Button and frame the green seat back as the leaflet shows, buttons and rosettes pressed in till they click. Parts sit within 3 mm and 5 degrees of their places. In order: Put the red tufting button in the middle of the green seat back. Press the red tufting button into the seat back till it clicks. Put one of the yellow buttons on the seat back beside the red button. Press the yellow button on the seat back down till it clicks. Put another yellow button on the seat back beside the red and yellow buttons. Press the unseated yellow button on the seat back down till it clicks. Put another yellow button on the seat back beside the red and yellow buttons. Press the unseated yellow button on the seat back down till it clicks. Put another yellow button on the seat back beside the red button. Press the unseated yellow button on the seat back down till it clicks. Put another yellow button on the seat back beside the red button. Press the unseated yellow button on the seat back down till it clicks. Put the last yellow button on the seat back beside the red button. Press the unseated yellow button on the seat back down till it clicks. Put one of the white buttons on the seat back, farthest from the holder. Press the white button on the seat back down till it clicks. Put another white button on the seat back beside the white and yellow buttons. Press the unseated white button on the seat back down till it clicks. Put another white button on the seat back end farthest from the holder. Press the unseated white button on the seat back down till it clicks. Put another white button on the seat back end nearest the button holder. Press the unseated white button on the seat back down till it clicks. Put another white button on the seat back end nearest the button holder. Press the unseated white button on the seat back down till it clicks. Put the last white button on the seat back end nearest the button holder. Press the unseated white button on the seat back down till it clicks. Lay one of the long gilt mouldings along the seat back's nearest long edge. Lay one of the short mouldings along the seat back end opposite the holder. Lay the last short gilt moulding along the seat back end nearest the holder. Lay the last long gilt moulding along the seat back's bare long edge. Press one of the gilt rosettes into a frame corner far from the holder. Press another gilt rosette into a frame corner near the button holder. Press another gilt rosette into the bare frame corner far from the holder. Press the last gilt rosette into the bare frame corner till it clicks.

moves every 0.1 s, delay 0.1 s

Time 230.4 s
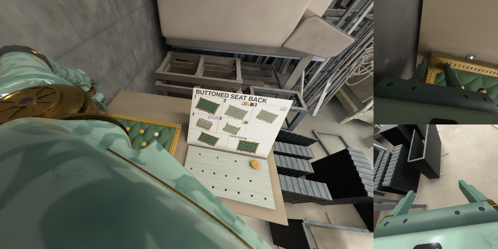C554 R601705155571567521509521403110e540599148 L375640377501600500598499479042e399540325 E543554

hold
hold
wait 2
L501499500
L503500499 B499502500
L505500498 B498505500
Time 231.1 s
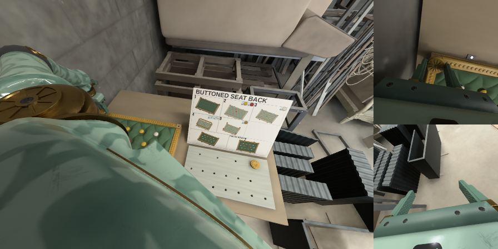C554 R601705155571567521509521403110e540599148 L375640376501600500598499479042e399540325 E543554

L507500498 B496507500
L509500498 B495509500
L511500497 B494510500
L513500497 B494511500
L514499496 B494512500
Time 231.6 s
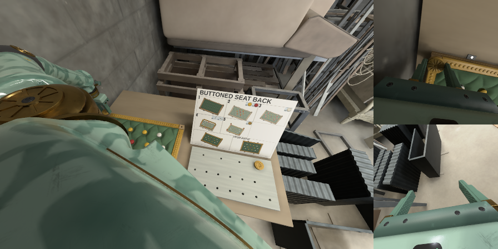C554 R601705155571567521509521403110e540599148 L380640375501600500598499479042e397539322 E543554

L514499496 B493513500
L514500496500500500500 B493514500
L514500496 B493513500
L513500497 B494512500
L512499497 B494511500
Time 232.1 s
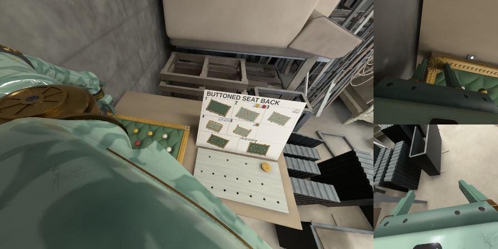C554 R601705155571567521509521403110e540599148 L388640373501600500598500479042e394537319 E543554

L511499497 B495509500
L508500498 B496507500
L506499498 B497505500
B498503500
hold
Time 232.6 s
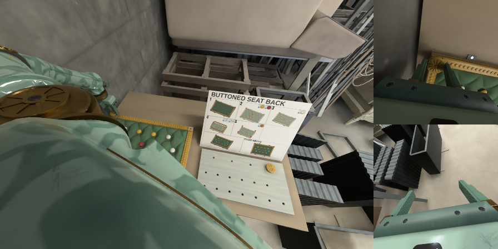C554 R601705155571567521509521403110e540599148 L392640372501600500598499479042e393536318 E543554

L500500500
hold
hold
hold
L500503500
L501507500
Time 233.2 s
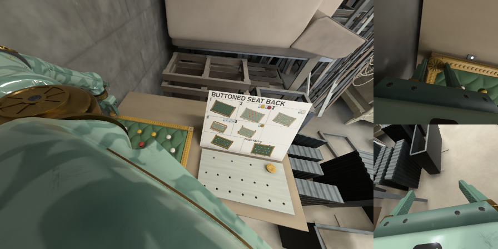C554 R601705155571567521509521403110e540599148 L392640372501600500598499479042e393536318 E543554

L501509500
L500509499
L501509500e506500509
L501509500e508500510
L501511500
